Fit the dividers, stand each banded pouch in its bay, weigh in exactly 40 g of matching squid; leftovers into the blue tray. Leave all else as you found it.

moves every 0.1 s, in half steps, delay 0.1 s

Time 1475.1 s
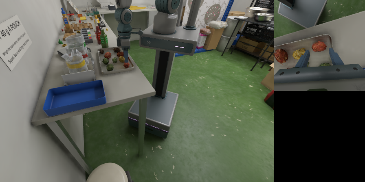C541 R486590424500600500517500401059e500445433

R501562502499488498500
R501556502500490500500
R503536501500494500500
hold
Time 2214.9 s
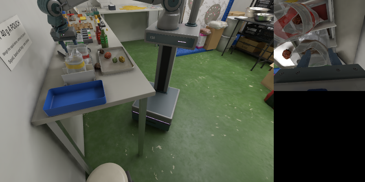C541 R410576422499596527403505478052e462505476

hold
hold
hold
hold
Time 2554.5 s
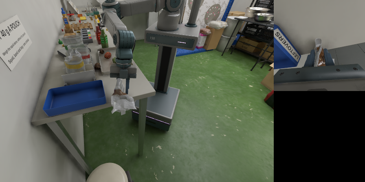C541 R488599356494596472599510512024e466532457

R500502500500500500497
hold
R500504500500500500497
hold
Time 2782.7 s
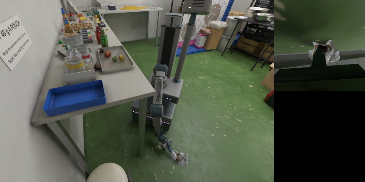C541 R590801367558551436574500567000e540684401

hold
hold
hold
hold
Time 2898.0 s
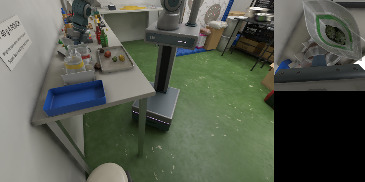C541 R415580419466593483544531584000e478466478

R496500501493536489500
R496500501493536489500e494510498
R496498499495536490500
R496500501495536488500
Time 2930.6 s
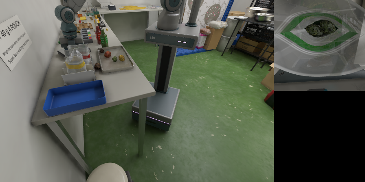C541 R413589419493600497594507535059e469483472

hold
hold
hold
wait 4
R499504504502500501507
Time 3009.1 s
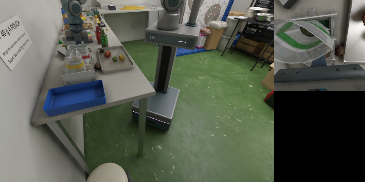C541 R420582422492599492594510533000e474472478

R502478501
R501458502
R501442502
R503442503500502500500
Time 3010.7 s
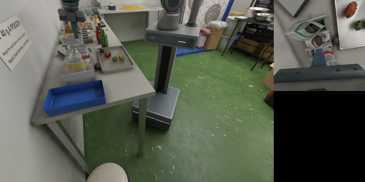C541 R422559421491599496598510517000e483459478

hold
hold
hold
hold
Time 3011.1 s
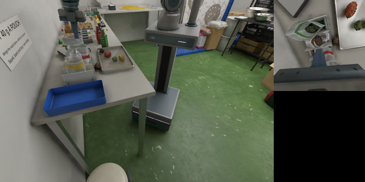C541 R422559421491599496598510517000e483459478

hold
hold
hold
hold
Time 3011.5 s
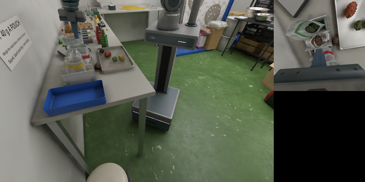C541 R422559421491599496598510517000e483459478

hold
hold
hold
hold
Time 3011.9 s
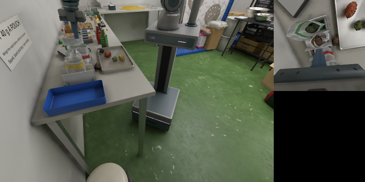C541 R422559421491599496598510517000e483459478

hold
hold
hold
hold
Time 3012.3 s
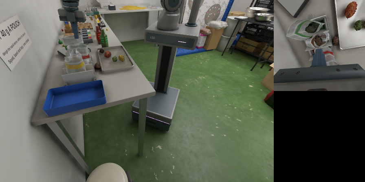C541 R422559421491599496598510517000e483459478

hold
hold
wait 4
R512502502498516501530
R522502502496534501500
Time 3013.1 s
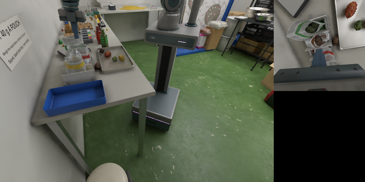C541 R422559421491599496598510517000e483459478

R530502505496542501500
R530504505496542499500
R530504505494542498500
R528504504494542500500
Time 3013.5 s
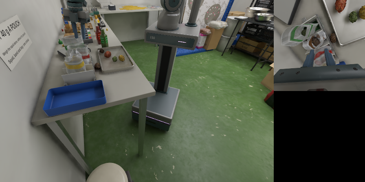C541 R427559422489599496599510491030e488455476

R528504504494540500500
R529504502494540498500
R526506504494542498500
R524508503496542499500
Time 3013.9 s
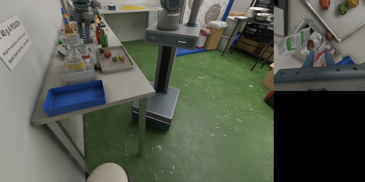C541 R432560423488599495594509466030e492451475

R523510501496540501500
R521512500494540500500
R521518500494542498500
R521528498494542498500
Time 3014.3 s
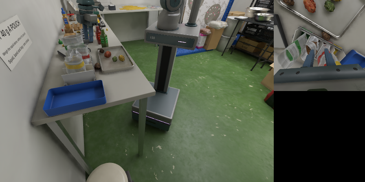C541 R437562424487599495577507437030e496448471

R521540494494540498500
R517550492494540498540
R511560491494542498540
R508564488494542498530
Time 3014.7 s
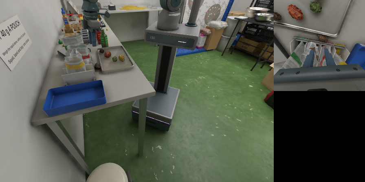C541 R442570423487599495556503417042e496449466

R506566487494540498500e478532462
R506564487494538498500e477536464
R501568490496526499500
R498566493
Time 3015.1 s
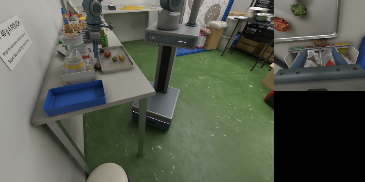C541 R443583421487599495530499405072e492456458

R497544497500502500500
hold
hold
R502498501
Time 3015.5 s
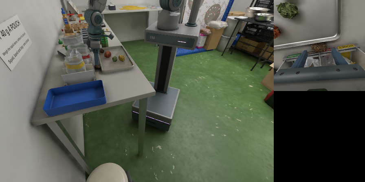C541 R442592420487599495525498403072e489462454

hold
hold
hold
R498518499
R494538500
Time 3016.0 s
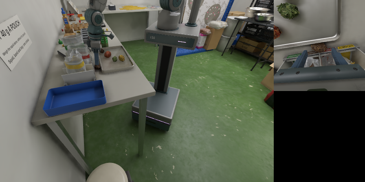C541 R443592420487599495525498403072e489462454

R494548500
R494542500
R496524499
R498510499
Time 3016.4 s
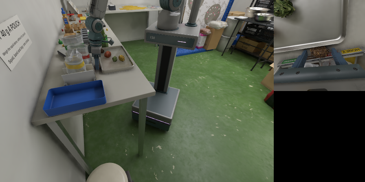C541 R441601420487599495525498403072e486467452

hold
R502500501500500500475
hold
hold
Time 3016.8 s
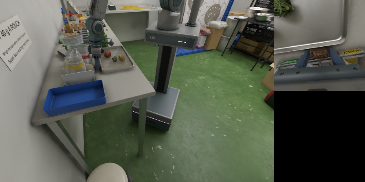C541 R441601420487599495525498403051e485468451

hold
hold
hold
hold
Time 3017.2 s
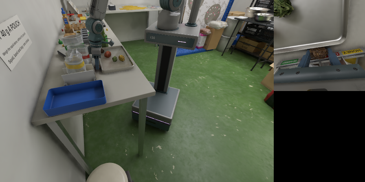C541 R441601420487599495525498403049e485468451

hold
R498498499
hold
hold
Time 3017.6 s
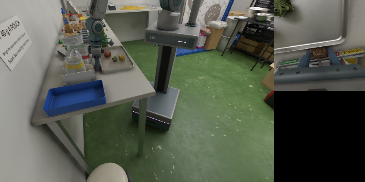C541 R441601419487599495525498403049e485468451

hold
hold
R504480501
R506460502
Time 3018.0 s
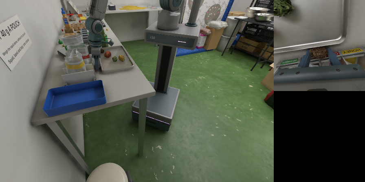C541 R441601419487599495525498403049e485468451

R507436504
R508422507500502500500
R505406510498508501500
R505398512498516501500
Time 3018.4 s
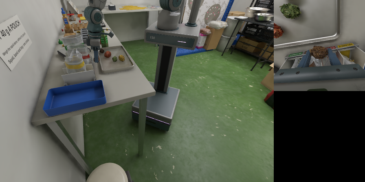C541 R443587420487599495524498403049e490460455

R502404513498518501500
R500418513498516501500
R498438512498512501500
R500454508498508501500e520476523
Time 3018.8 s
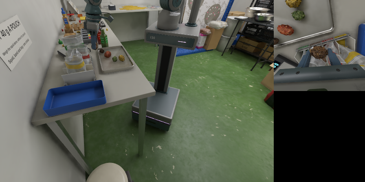C541 R443571423485599494514497401049e500448461

R501476504
R500492500500502500500
R500500500
hold
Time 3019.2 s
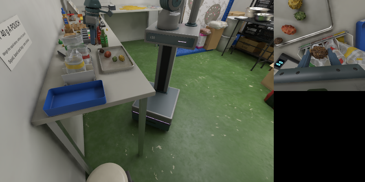C541 R443565424484599494510496401049e503445464

R499500502500502500500
R490496505496516499500
R481492507493530496500
R476488510491538495500
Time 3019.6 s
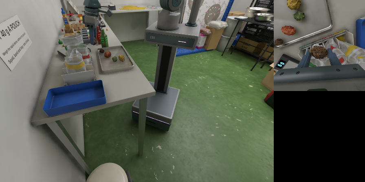C541 R442564424484599494503494400049e503445464

R476488510490538493500
R477490508490538493500
R475492507491538495500
R471494506491538495500
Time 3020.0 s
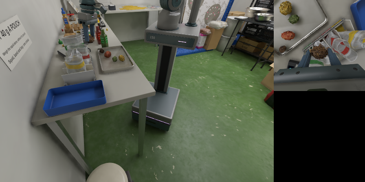C541 R437562426487599491475488404049e501446465

R467496505491538495500
R455500505490538493500
R445504502490538493500
R441506501490536493500
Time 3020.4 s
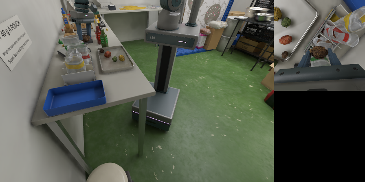C541 R429561427488599488450484415049e498448465

R447508497491532495500
R467504499493522496500
R487502500
hold
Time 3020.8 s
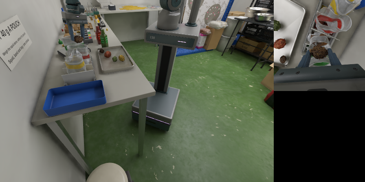C541 R420563427489598485434482427049e492454465

hold
hold
hold
hold
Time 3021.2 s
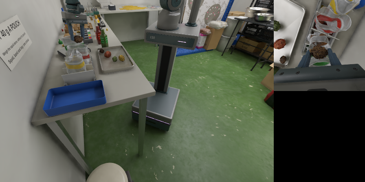C541 R420563427490598484434481427049e491454465

hold
hold
hold
hold
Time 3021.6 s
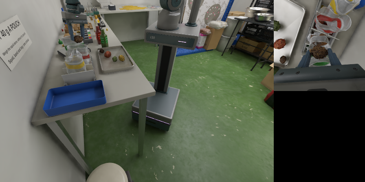C541 R420563427489598485434481427049e491454465

hold
hold
hold
hold
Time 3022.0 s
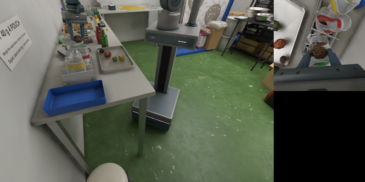C541 R420563427489598485434481427049e491454465

hold
hold
hold
hold
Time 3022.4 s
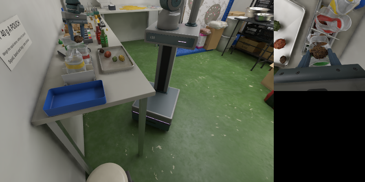C541 R420563427489598485434481427049e491454465

hold
hold
hold
hold
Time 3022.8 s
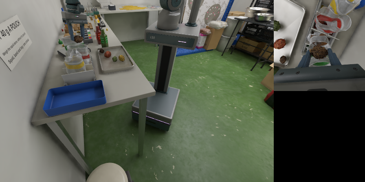C541 R420563427489598485434481427049e491454465

hold
hold
hold
hold
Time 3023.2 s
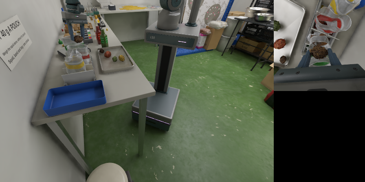C541 R420563427489598485434481427049e491454465

hold
hold
hold
hold
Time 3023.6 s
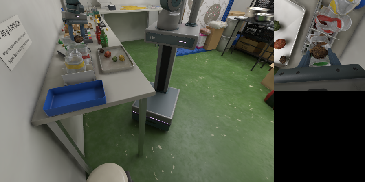C541 R420563427489598485434481427049e491454465

hold
hold
hold
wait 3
R501516498
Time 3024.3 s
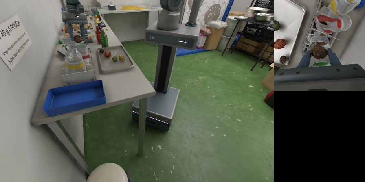C541 R420563427489598485434481427049e491454465

R501534496
R500542494
R497536495
R499520498
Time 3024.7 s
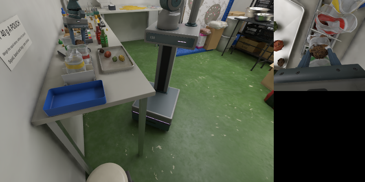C541 R420568426490598485434482427049e489456464

hold
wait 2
R500500500
hold
R497504497
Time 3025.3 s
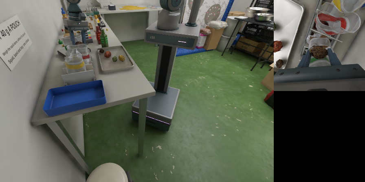C541 R420571426489598485434481427049e488458463

R494506492500500500504
R495506494
hold
hold
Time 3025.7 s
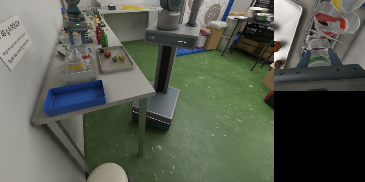C541 R419572425489598485434481427053e488459462

R500500500500500500504
hold
hold
hold
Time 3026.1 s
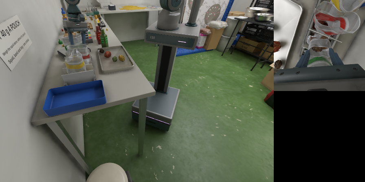C541 R419572425489598485434481427057e487459462

hold
hold
hold
hold
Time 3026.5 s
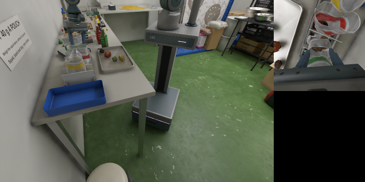C541 R419572425489598485434481427057e487459462

hold
hold
hold
hold
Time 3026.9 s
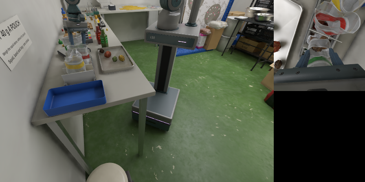C541 R419572425489598485434481427057e487459462

hold
hold
hold
hold
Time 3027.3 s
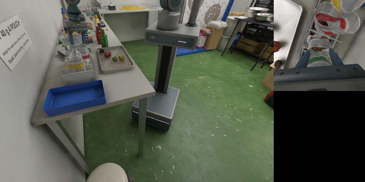C541 R419572425489598485434481427057e487459462

hold
hold
hold
hold
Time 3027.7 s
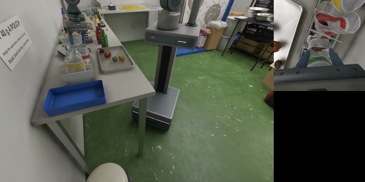C541 R419572425489598485434481427057e487459462

hold
hold
hold
hold
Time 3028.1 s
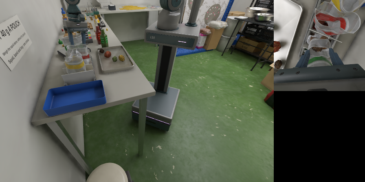C541 R419572425489598485434481427057e487459462

hold
hold
hold
hold
hold
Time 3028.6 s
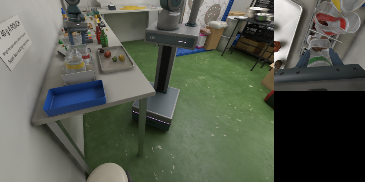C541 R419572425489598485434481427057e487459462

R503480503500500500493
R505462506
R505466506
R503486503
hold
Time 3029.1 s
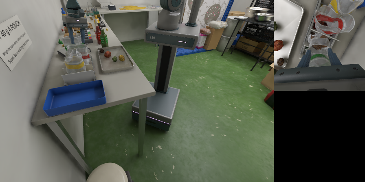C541 R420566426489598484434481427050e490456464

hold
hold
hold
hold
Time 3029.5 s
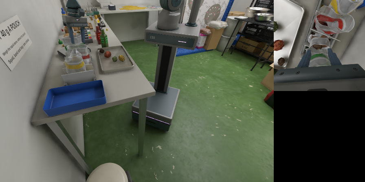C541 R420566426489598485434481427050e490456464

R502494501
R511470505e517480513
R521444513e534462520
R532440524502510501500e544454519
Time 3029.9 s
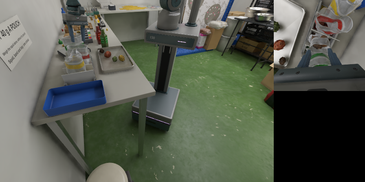C541 R421563426489598484434481427050e491455464

R538454532503520497500e547458512
R537480536504530495500
R534500539504536495506
R532514539506538493500
